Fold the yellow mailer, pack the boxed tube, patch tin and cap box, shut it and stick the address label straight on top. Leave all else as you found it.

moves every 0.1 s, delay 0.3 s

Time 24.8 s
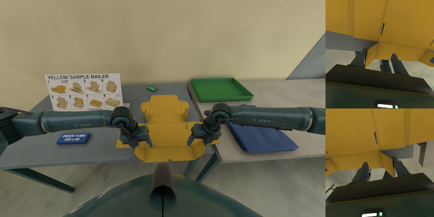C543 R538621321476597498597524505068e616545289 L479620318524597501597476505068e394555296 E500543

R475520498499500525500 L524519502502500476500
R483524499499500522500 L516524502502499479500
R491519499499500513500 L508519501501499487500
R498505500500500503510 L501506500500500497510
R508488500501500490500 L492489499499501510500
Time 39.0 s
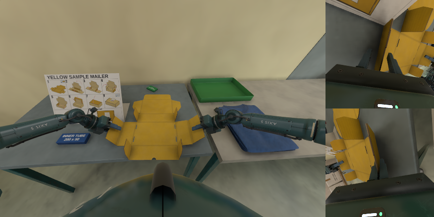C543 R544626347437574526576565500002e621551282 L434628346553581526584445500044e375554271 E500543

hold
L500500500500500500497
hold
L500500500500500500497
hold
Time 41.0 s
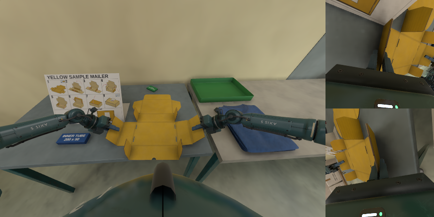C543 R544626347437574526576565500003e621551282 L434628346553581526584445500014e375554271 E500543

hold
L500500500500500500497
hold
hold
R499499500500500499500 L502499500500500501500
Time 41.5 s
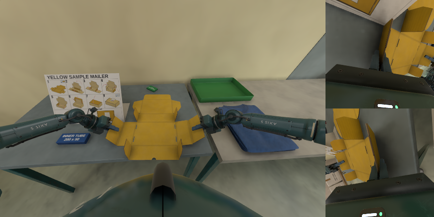C543 R544626347437574526576565500003e621551282 L434628346553581526584445500004e375554271 E500543

R498493500500500491500 L507493500500500507500
R497486501500500483500 L512485500500500514500
R497482502500500480500 L516480500500500517500
R497484501500500480500 L518480501500500517500
R496486501500500479500 L521481501500500517500
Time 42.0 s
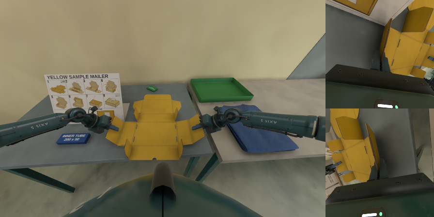C543 R544624347444579526582558500003e620548283 L435626346546585526588452500003e375553272 E500543

R495486501500500479500 L523482501500501517500
R493487502500500480500e473479525 L525483501500501516500
R492488502500500480500 L526484501500500516500e527490534
R490490501500500480500 L528486500500500516500
R490491501500500480500 L529487500500501516500
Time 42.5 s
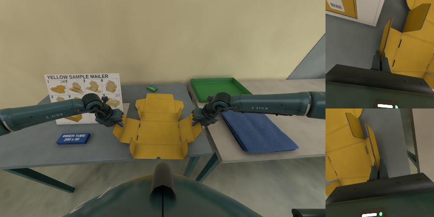C543 R542615347478594526597523500003e613536293 L444617347515595526599484501003e380547283 E500543

R490493500500500480500 L529489500500501516500
R492494501500500483500 L527491500500501515500
R504500500500501500500 L510499500500500503500
R516507501500501520500 L491506500500500490500
R523514500500500531500 L480511500500500483500
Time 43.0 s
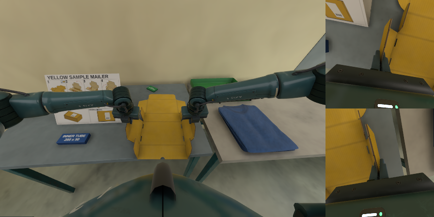C543 R538611348513596526599487501003e595527306 L457611347486596526599515501003e397543300 E500543

R522517499499500533500 L481514499500501482500
R519519499499500533500 L483516500500500481500
R516519499499500530531 L486516500500500483531
R509513499500501519500 L492511500500500489500
R503505500500501507500
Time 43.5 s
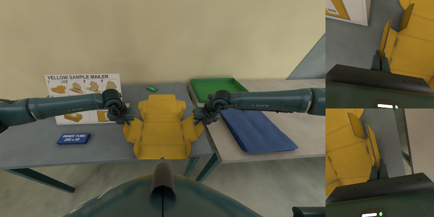C543 R546616348475593525597526501003e612533294 L452615347504597526600495500003e390546295 E500543

L499500501
hold
hold
R502497500 L499496500
R512477500 L495475500
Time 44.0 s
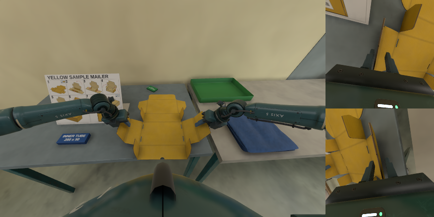C543 R550619348454585526588547500034e621541283 L449618347517595526598482500034e384548287 E500543

R523458497499500499500 L493454500499500501511
R526457484496498497500 L501449501495501503500
R523469468491496494497 L511460501489501505526
R518486453487494491500 L524478503485502507500
R512498443484494488497e506492485 L534494503483502508523e544491541
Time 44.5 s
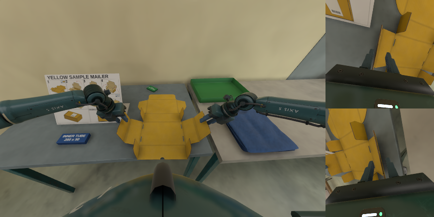C543 R557606346456587524589545500034e626537276 L448604348515596523599484500043e383543287 E500543

R500512442487495485500e501494496 L541512502487502507500e545499536
R488522445491497484497e496496508 L544525503493501505521
R479530450495498484500 L545536502497500503500
R473532456498499484497 L546540502499500502520
R464531469500500486500 L546542501500500502500
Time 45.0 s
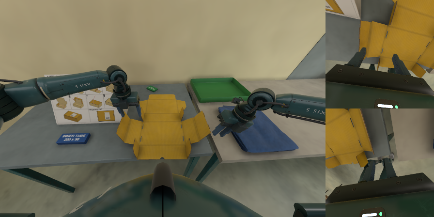C543 R561605321472596503596528500025e629533269 L462601349505600502600495500079e398539302 E500543

R453527481501500489497 L545542501501500502511
R446523493501501492500 L539543502
R446519500500501494497e438514553 L531543501
R464511502500500497500 L517536501
R485504501500500500497 L506525500500500500500
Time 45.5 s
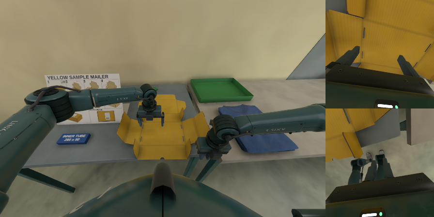C543 R542621304496600500600504501019e616536290 L486622350500600499600500500110e422549312 E500543

R499499500500500501500 L501512500
R501500500500500501497
L500508499500500500500
R501501501500500500497
hold
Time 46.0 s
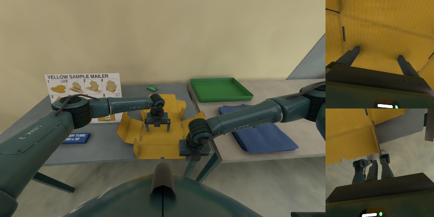C543 R530624304500600500600500500010e599539305 L492633351500600500600500500109e432557313 E500543

R501500502500500500495
R502498507 L500510499
R503496513 L500512499
R502492515499499500500
R501488513
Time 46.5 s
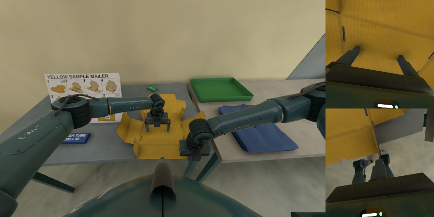C543 R530624305500600500600500500000e599539304 L492633351500600501600500500109e432556313 E500543

R500486514500500500500 L500513499
R500486516 L500513499
R500487520
R500488524
R500490527
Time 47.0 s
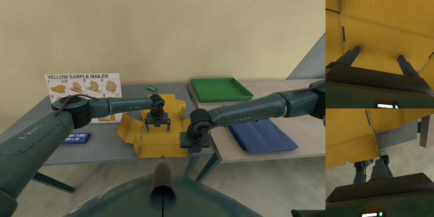C543 R531618312500600499600500501000e600536304 L492633351500600501600500500110e432557313 E500543

R500493529
R500496532e493495504
R500501532
R501506531
R501510529
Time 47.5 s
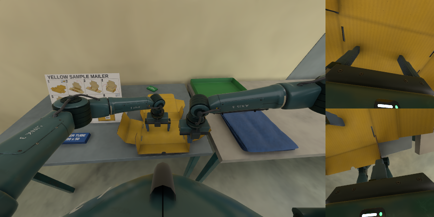C543 R531612324500600500600500501000e599533305 L493633352500600501600500500109e433557313 E500543

R501515526
R500517522499500500500
R501516513
R501510505
R501497506501499500500
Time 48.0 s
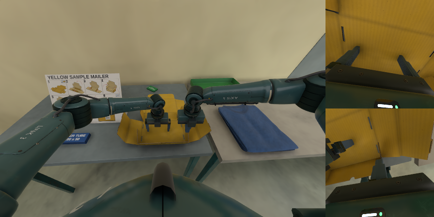C543 R531614337500600501600500500000e595534307 L493634352500600501600500500109e433557313 E500543

R501484516503499500500
R500481537506500500500
R499487552507500500500
R499495560508500501500e479500510
R499498561508500501500
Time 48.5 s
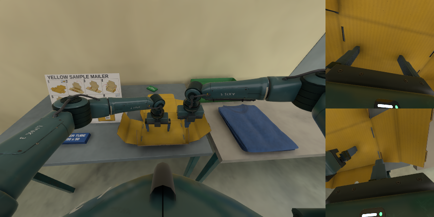C543 R531610344500600504600500501000e594533308 L493633352500600501600500500109e432557313 E500543

R500501561508500500500
R499504561508500500500
R499506561507500500500
R498506557507500500500
R499505538505500500500
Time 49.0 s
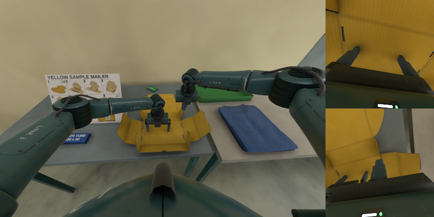C543 R531608374500598518600500501000e583534312 L493634351500600501600500500109e433557313 E500543

hold
R500501504
hold
R500504502
R498522503500498500500
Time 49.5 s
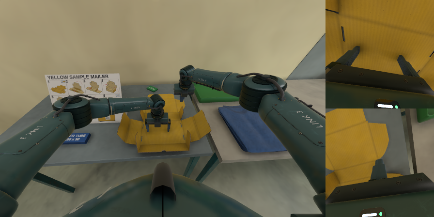C543 R531610393500597525600500501000e567541316 L493634351500600501600500500109e433557313 E500543

R495542504500496500500
R496540499 L499514497
R498522492
R501503489
R502493490
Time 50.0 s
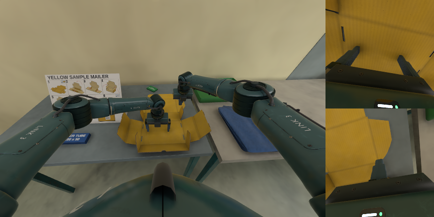C543 R529620394500597526600499504000e564546316 L493634351500600501600500500109e433557313 E500543

R501488489
R501487488
R501487486
R501488483
R501490479 L498514498
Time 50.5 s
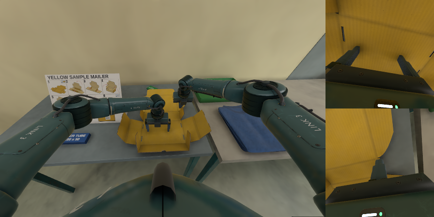C543 R529619387499596526600500504000e572544315 L493634351500600501600500500109e433557313 E500543

R501491476
R502494474
R502498473
R502502473499500499500e515490494
R502506473
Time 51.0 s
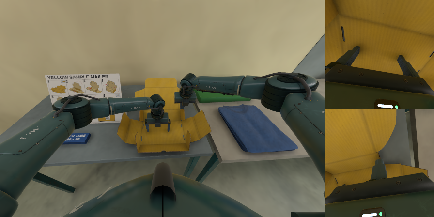C543 R530613378499596527600500504000e580539313 L493634351500600501600500500109e433557313 E500543

R501509474
R502512476
R501515481
R501517486
R501514493
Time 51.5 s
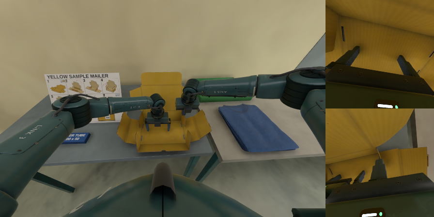C543 R530613364499596527600500504000e588534310 L493633351500600501600500500109e432556313 E500543

hold
hold
R501510500 L496489496499497500500
R501511501 L494464493499491500494
L492445486500475500500
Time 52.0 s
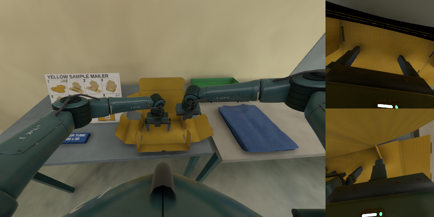C543 R531616359499596527600500504000e591535309 L493633352500600501600500500109e433557313 E500543

R501510501 L488446476499460500490
L482456471499450500500
L477467471499445501487
L470481473499444501500e464488487
L465492476499444501500
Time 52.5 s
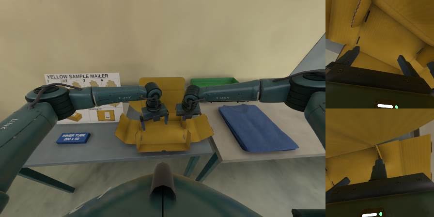C543 R530616358499596526600500504000e591535309 L487610341500600500587500550104e420546312 E500543

L463502479499446501500
L467509482498452501497
L479519493498469500500
L491525506499486500494
L497516521
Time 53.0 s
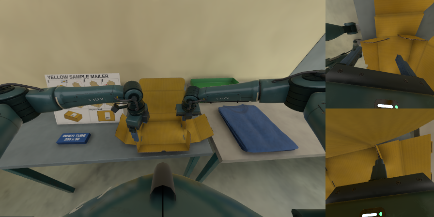C543 R531617358499596526600500504000e591535309 L471607329500600499508501600094e402544304 E500543

L499502531500500500484
L500500535
L500507534500500500483
L499514530
L499517523
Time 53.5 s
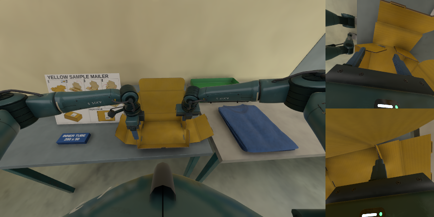C543 R530617358499596526600500504000e590535309 L468613337500600498496502600075e402547304 E500543

L500514513
hold
hold
R501499501 L500509502
R504488500 L500510502
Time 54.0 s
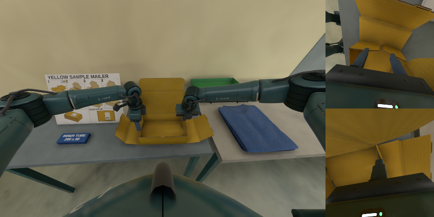C543 R530617358499596527600500504000e590535310 L468616348500600498496502600061e408549307 E500543

R523485496498500501500
R543487492496500502510 L499511500
R556494494496500504507
R557497499497500506506
R557499502498500507500
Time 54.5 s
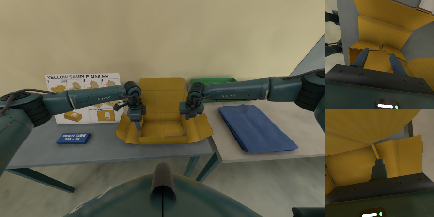C543 R537612356499597525600500504000e594533307 L468616348500600499496501600061e408549307 E500543

R554503503498500508505
R543518502498500508500
R529534502499500509500e512515486
R510545502499500509500
R495546501499500508500
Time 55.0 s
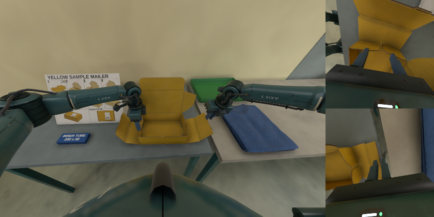C543 R566611356487597521599512504010e616534290 L468616348500600500496500600061e408549307 E500543

R478531500500500506500
R468511500500500504500
R462500500500500503500
R464497500500500503516
R472488500500500504500
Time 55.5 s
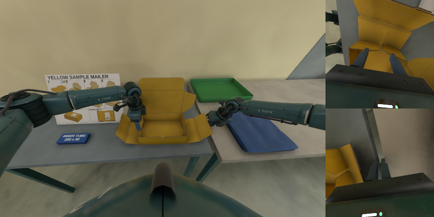C543 R563630355474594520596526504010e616544290 L468616348500600500496500600061e408549307 E500543

R480479500500500505526e500491501
R483480501500500506500
R486488500500499506525
R488492500500499509500
R486491500500500512517
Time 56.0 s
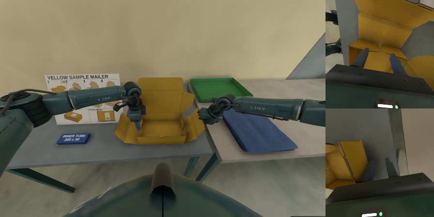C543 R550622355466592519594534503042e613542293 L468617349500600500495500600061e408549307 E500543

R478487500500500516500
R470484500499500518500
R466489500499500515500
R466496500500500509500
R468504500501500503500
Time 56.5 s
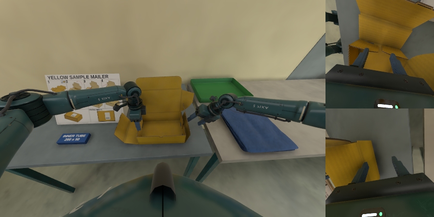C543 R542617355449584519586552503067e615545291 L468617349500600499495501600061e408549307 E500543

R469511498503501497495e484495517
R474515498506503486500e477481524
R483513502510505477500e472473527
R489512503513505474500e468481526 Le502507500
R494517502514505473500 Le503503501
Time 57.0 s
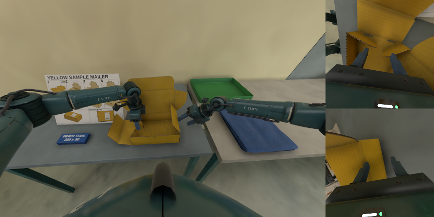C543 R527619353447582523584554503059e609544296 L467617349499600501494499600063e407549306 E500543

R495527501514504471500
R495527503514503473482
R502515502510502480500
R507505501506501489467
R510501502
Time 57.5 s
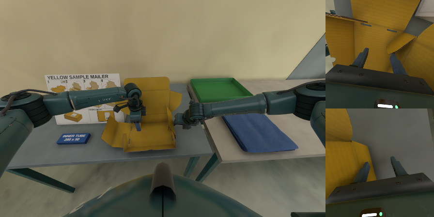C543 R524625353485589543599514504060e596539306 L468618348499600500495500600062e408549306 E500543

R510501501501500498470
R510500501500500499500
R509499500500500500477
R506498500
R502497501
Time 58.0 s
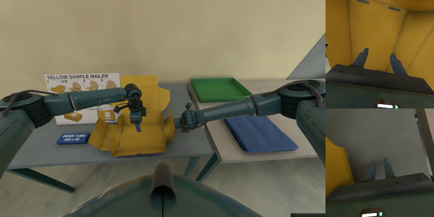C543 R528628354498587550600500504019e590541309 L468619348500600498496502600062e408550306 E500543

hold
hold
hold
hold
hold
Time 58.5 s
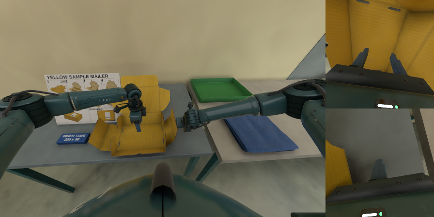C543 R530627354498587550600500504000e592540308 L468619348500600498496502600062e408550306 E500543

R500501499
hold
R500500499
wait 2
R514483501496498499500 L490508494500499500513
R526464503492496499500 L479517488501498500527
R524450506490496500500 L473521484501497500500
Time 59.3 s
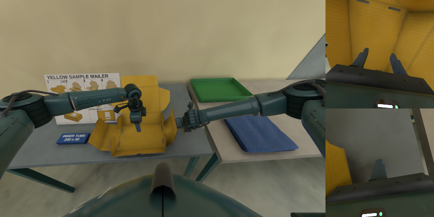C543 R530627354498587550600500504000e592540308 L468619348500600498496502600062e408550306 E500543

R514447508490498500500 L474521485501497500520
R508446512490499499500 L481520490501498500500
R503449517491500499500 L490518494
R495463529492502500500 L496517497
R487479542493504500500 L500516499
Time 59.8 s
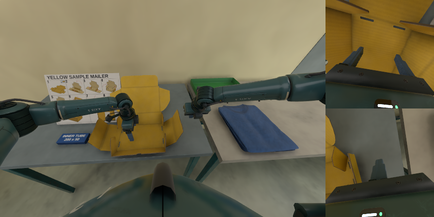C543 R539603358497593536600500509000e601524302 L457629341500600500492500600092e398553300 E500543

R481491551495504500500 L509510502
R480496549497504500500 L519505504500501500500
R488500532498503500500 L529505506499502500500
R496501513 L534505507
L538505508500502500500
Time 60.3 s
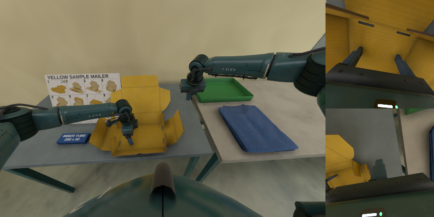C543 R534592377499596527600500504000e588523308 L458634341500600501492499600092e399556300 E500543

L539505508499503500500
L537505508499503499500
L535505506499503499500
L531505506
L526505505499502500500
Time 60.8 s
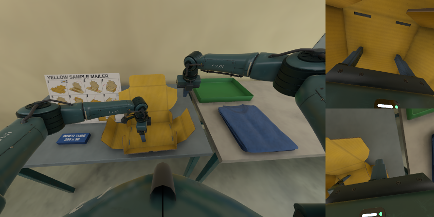C543 R532592382499597526600500502000e580525312 L476634347500600501495499600092e416558308 E500543

L516507502
L507508500
L502509499
hold
L501509499
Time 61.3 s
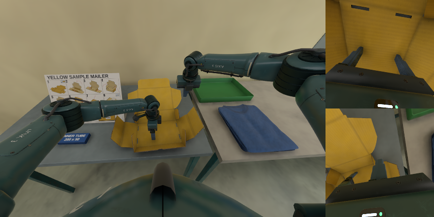C543 R532592382500597526600500502000e580525312 L486634349500600501498499600092e426559311 E500543

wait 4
R500502502
hold
hold
hold
R489514506500497500500 L487499494499495500500
R478527511500494500500 L476493489499490500500
R471533513499493500500 L477501492
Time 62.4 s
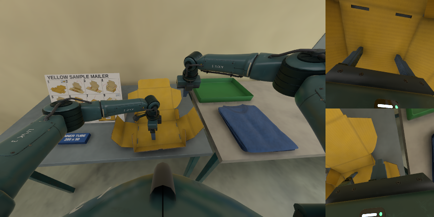C543 R532592382500597526600500502000e580525312 L486634349500600501498499600092e426559311 E500543

R474531511500494500500 L490513496500497499500
R485537505501496500500 L498514498
R495540499 L499512499
R501526490e506505499 Le501505499
R503508482500500500500
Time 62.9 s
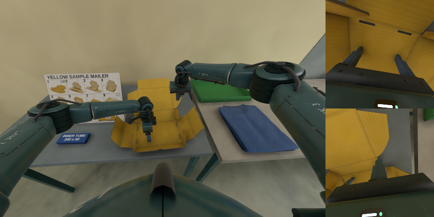C543 R522604387497597525599500510000e568534316 L480634346500600501489499599091e418559309 E500543

R504497478
R503497477
R503499476
R503501476
R504504477
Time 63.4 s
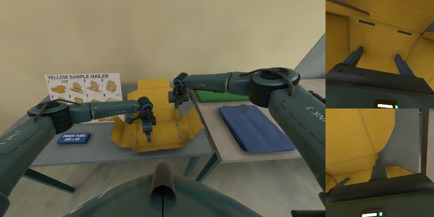C543 R521613380497596526599500512000e572536315 L479634346500600501489499599091e418559309 E500543

R504506478
R503509478
R502511479
R503514483500500499500
R502515489
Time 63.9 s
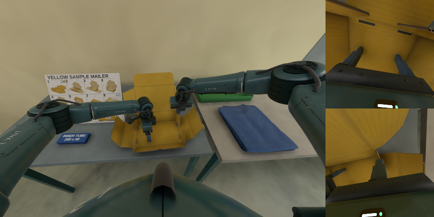C543 R523614366497597526599500512000e582531312 L479634346500600501489499599091e418559309 E500543

R502514493
hold
hold
hold
R500509496 L498487497
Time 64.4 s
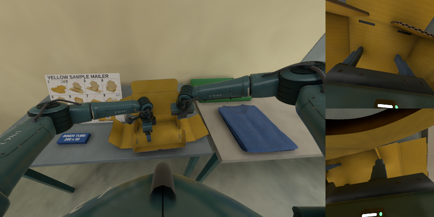C543 R524617361497596528599500512000e584531312 L479634346500600501489499599091e418559309 E500543

R500508496 L496462493499499500503
R501507496 L495443486e479468499
L492443476e477469496
L484451470
L476462468
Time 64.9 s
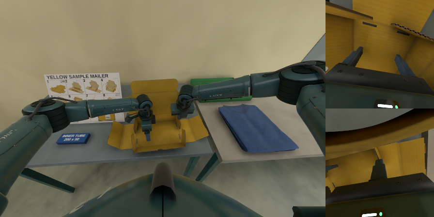C543 R524616360497596527599500512000e584531311 L479624343501600500488500599094e413552308 E500543

L468485471499500501500
L466507479499500501497
L476519496
L490520513499500500485
L497514525
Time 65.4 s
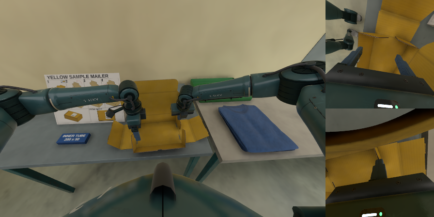C543 R524617360497596527599500512000e584531311 L467606328500600500487500599094e397545300 E500543

L497508531500500500480
L496509532
L497510528
L498507517
hold
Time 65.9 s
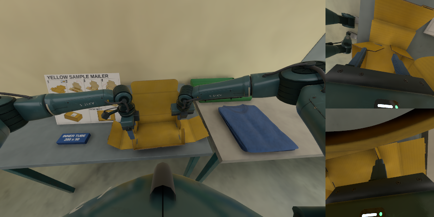C543 R524617360497596527599500512000e584531311 L462613336500600499488501599068e398547301 E500543

hold
hold
R500496498 L500501501500500500500
R501483498498500500510
R510468497499500503508
